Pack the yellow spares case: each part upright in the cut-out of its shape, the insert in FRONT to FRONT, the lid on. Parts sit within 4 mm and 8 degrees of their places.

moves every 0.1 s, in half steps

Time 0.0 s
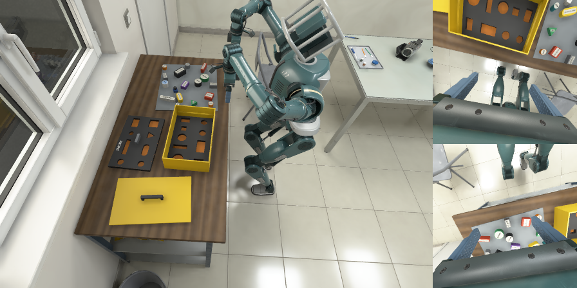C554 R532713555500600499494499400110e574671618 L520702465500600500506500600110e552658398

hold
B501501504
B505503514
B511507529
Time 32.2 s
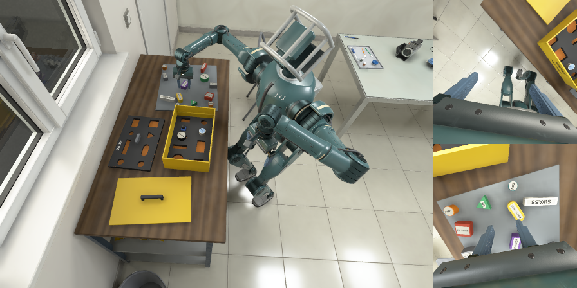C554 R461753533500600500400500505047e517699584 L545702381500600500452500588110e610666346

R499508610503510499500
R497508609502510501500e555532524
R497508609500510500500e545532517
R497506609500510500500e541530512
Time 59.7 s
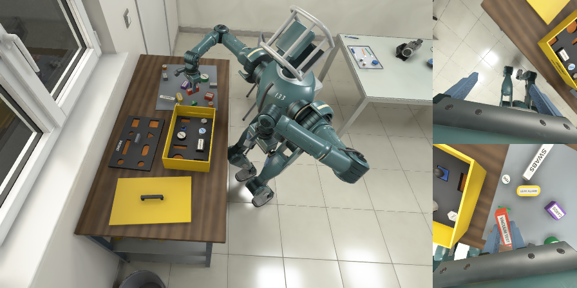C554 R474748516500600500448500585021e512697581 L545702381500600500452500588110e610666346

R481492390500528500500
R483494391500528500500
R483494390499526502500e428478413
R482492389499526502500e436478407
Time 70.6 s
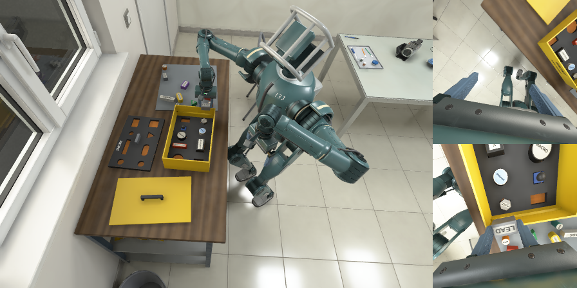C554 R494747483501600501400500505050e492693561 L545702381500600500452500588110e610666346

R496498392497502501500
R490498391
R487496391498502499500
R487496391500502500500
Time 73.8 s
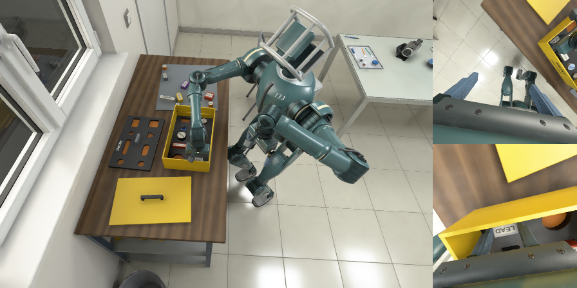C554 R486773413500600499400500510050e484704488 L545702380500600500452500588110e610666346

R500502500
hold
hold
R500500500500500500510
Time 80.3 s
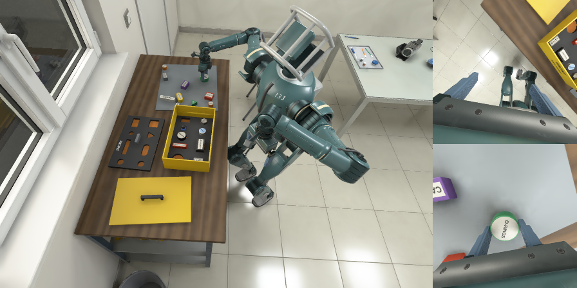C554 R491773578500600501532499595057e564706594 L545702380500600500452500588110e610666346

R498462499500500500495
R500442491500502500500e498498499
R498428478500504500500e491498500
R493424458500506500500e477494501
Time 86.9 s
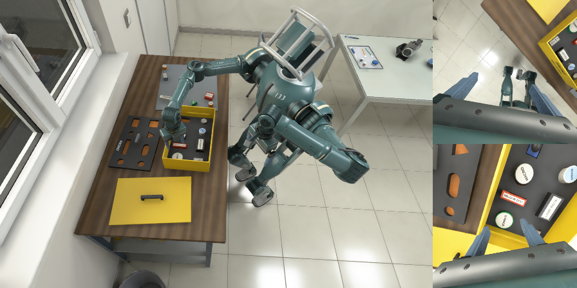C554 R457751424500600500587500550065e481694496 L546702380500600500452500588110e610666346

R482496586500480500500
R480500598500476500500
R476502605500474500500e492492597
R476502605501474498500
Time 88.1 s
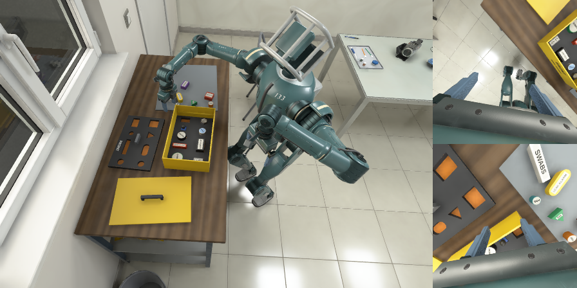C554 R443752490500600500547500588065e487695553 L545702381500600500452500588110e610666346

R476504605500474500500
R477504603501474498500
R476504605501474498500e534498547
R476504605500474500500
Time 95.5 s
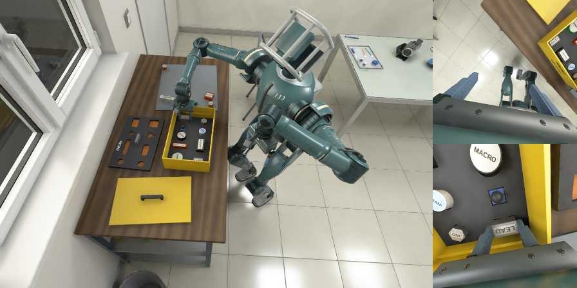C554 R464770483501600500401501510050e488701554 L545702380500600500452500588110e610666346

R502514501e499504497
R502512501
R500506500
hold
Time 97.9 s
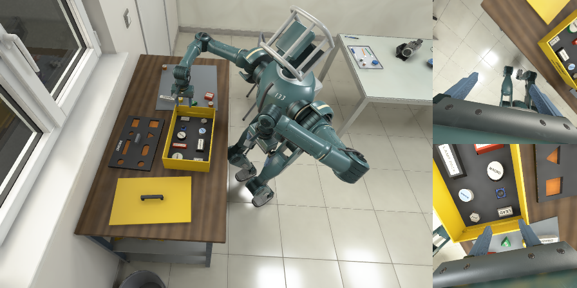C554 R464744483500600499400500510057e488694555 L545702380500600500452500588110e610666346

hold
R500502500
hold
B500500503
B500500513
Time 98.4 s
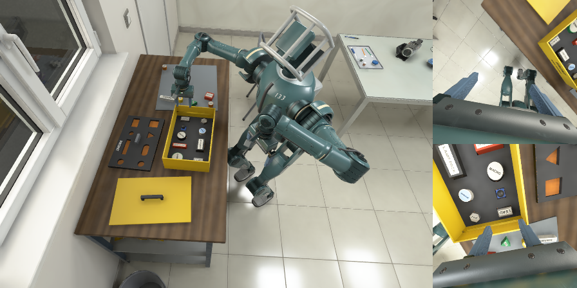C554 R464744482500600500400500509057e488693554 L546702380500600500451500587110e610666346

B500500527
B500500541
B500500552
B500500562
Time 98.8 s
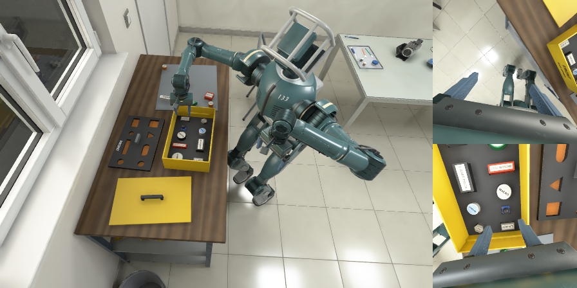C554 R464744465500600500400500496057e480693542 L559702375500600500440500580110e624666348

B499499569
B499499574
B500500574
B500500573
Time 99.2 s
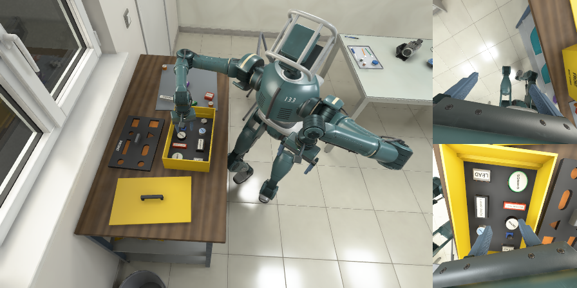C554 R469744437500600500403500474057e467693516 L581702369500600500424500565110e650666358

R500500500 B500500568
B500500561
B500500550
B500500539
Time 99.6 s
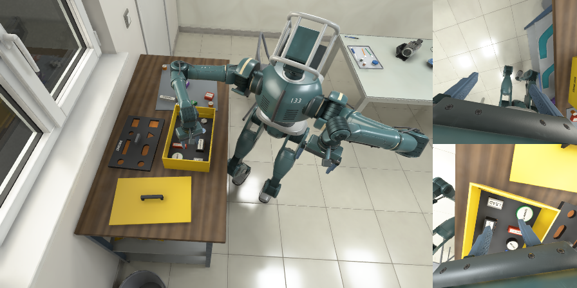C554 R477744416500600500409500458057e462693492 L599702369500600500414500551110e670666370

B500500526
B500500511
hold
hold
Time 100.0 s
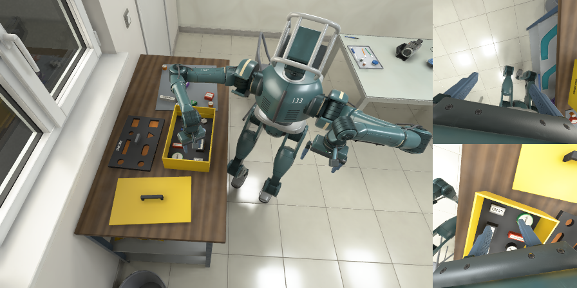C554 R479744412500600500411500455057e461693486 L602702369500600500412500548110e675666374

R488502505500516500500 B500500501
R479504509500532500500
R473504513500538500500
R471504512500538500500
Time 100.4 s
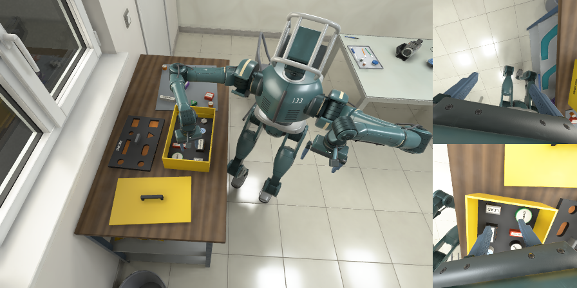C554 R475745414500600500403500475057e461694488 L603702369500600500412500548110e675666374

R471504512500538500500
R473504513500538500500
R473504513500538500500
R471506512500538500500
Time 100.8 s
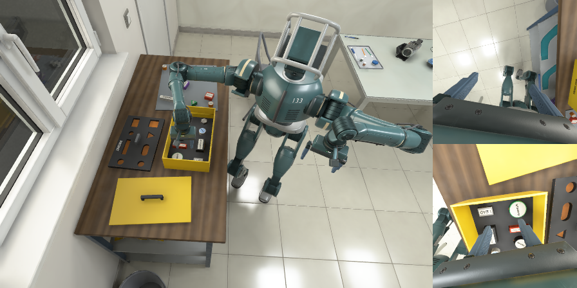C554 R469746417500600500400500504057e461695492 L603702369500600500412500548110e675666374

R471506512500538500500
R474504511500538500492
R474504511500540500500
R473504513500538500500
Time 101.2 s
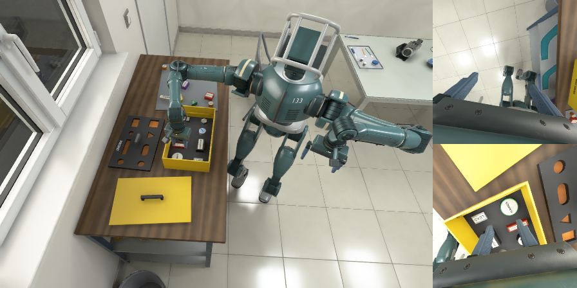C554 R463747419500600500405500533049e461695495 L603702369500600500412500548110e675666374

R471504512499538502492
R471504512499538502500
R473504513500538500500
R474504511500538500500
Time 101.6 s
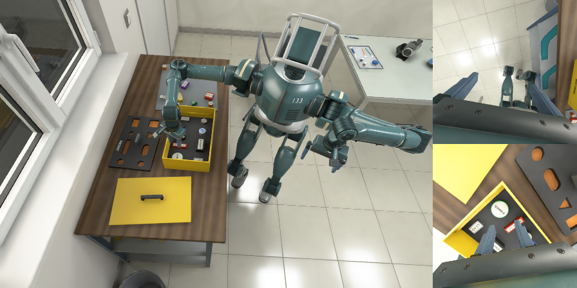C554 R457748422500600500418500558041e461696498 L603702369500600500412500548110e675666374

R474504511500538500500
R471504512500538500500e502496510
R471504512500538500500e502494510
R474504511500538500500
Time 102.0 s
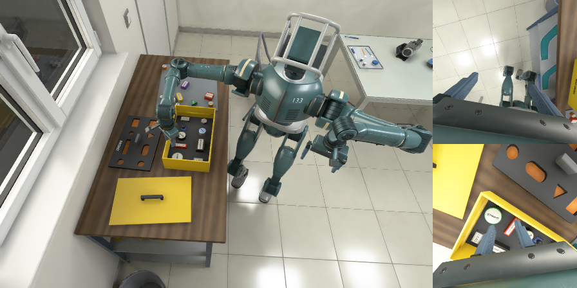C554 R451749425500600500438500579041e461696500 L603702369500600500412500548110e675666374

R474506511500538500500
R473504513500538500500
R473504513500538500500
R471504512500538500500
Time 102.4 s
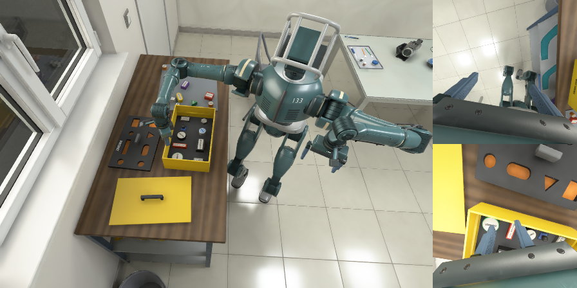C554 R445750428500600500463500593041e462696501 L603702369500600500412500548110e675666374

R471506512500538500500
R471504512500538500500
R473504513500538500500
R474504511499538502500
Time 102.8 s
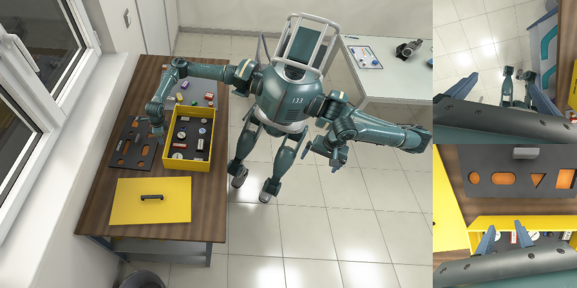C554 R439751430500600500491500600041e462697502 L603702369500600500412500548110e675666374

R474504511499538502500
R471504512500538500500
R471504512500538500500
R474504511500538500500
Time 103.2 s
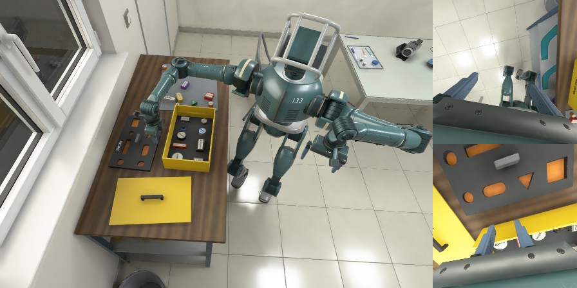C554 R433752433500600500520500598041e462697503 L603702369500600500412500548110e675666374

R473506513500538500500
R473506513500538500500
R471504512500538500500
R472504510500538500500
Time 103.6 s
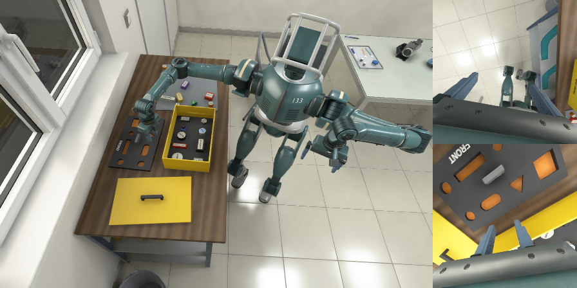C554 R427753436500600500547500588041e462697503 L603702369500600500412500548110e675666374

R474506511500536500500
R473506513500538500500
R473506513500538500500
R472506510502538501500
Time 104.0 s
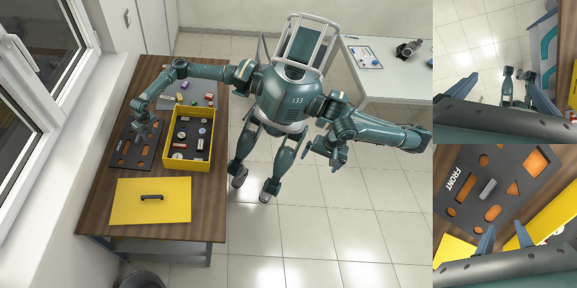C554 R421754438500600500570500572041e462698503 L603702369500600500412500548110e675666374

R472506510502538501500e499494493 Le502500501
R474506511500538500500
R473506513500538500500
R471508512500538500500
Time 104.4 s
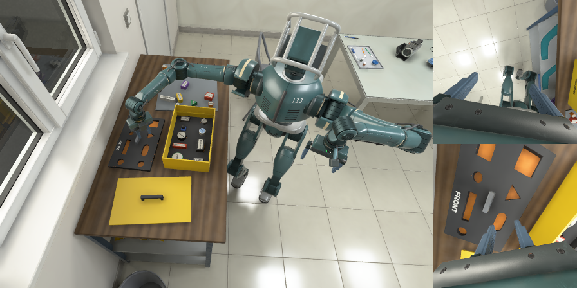C554 R415755441500600501587500549041e461697501 L603702369500600500412500548110e675666374

R471508512499538502500
R471508512499538502500
R473508513500538500500
R472510510500538500500
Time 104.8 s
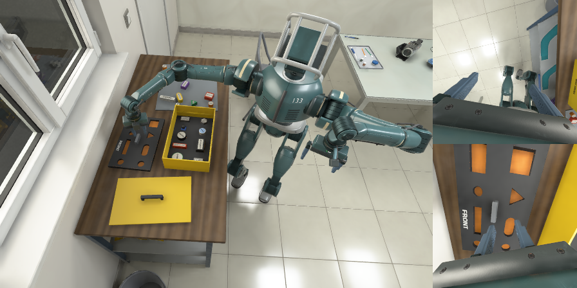C554 R409757444500600500598500522041e461698499 L603702369500600500412500548110e675666374

R472512510500538500500
R473514513500538500500
R474518511500536500500
R477524510500532500500
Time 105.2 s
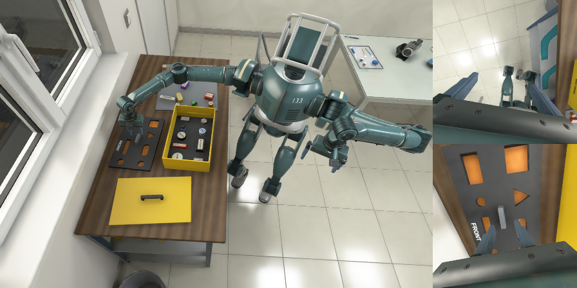C554 R403761446500600500600500495041e461699495 L603702369500600500412500548110e675666374

R486528506500520500500
R495526502
R500516500
R500506500
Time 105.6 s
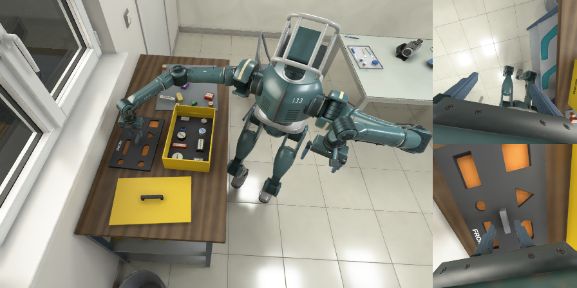C554 R402765447500600500599500489041e461701494 L603702369500600500412500548110e675666374

hold
hold
R500510500
R502524501
R502534501
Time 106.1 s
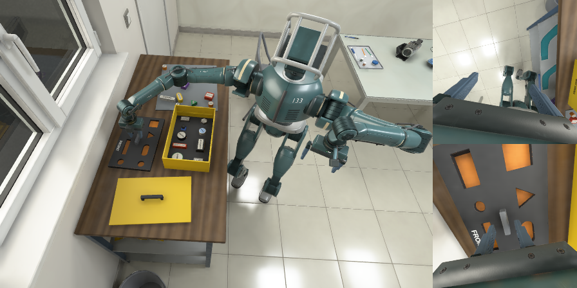C554 R402768447500600500599500489041e461702493 L603702369500600500412500548110e675666374

R500536500500502500500
R500530500
R500518500500500500460
R500508500
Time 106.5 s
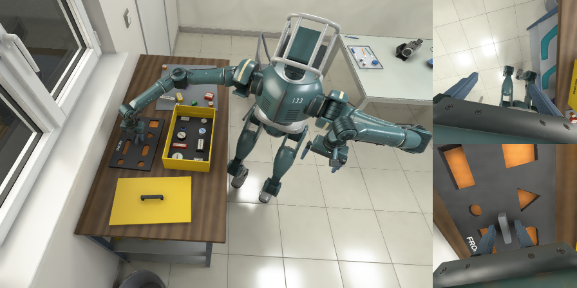C554 R402774447500600501599500488040e461704492 L603702369500600500412500548110e675666374

R500504500
hold
hold
hold
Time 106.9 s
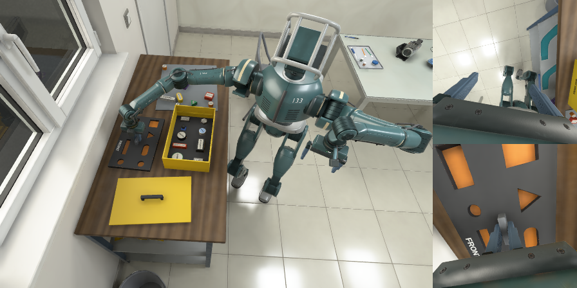C554 R402774447500600501599500489014e461704492 L603702369500600500412500548110e675666374

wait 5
R500498500
hold
hold
R500480500
R500456500
R503430499
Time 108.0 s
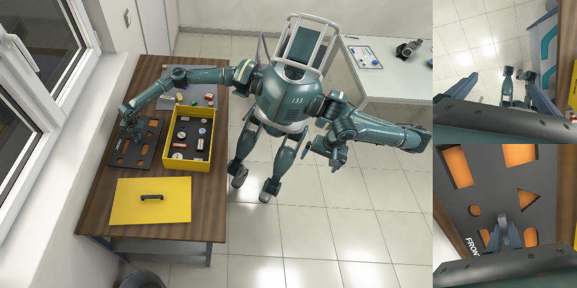C554 R402770447500600501599500489014e461703493 L602702369500600500412500548110e675666374

R506414501
R515408501
R525416500
R533434502499498502500
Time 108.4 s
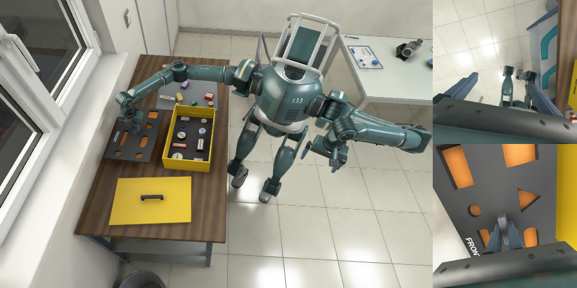C554 R405752447500600501599500488014e461697498 L603702369500600500412500548110e675666374

R536452501500494500500
R533468502500482500500
R530476500500468500500
R527482501500462500500
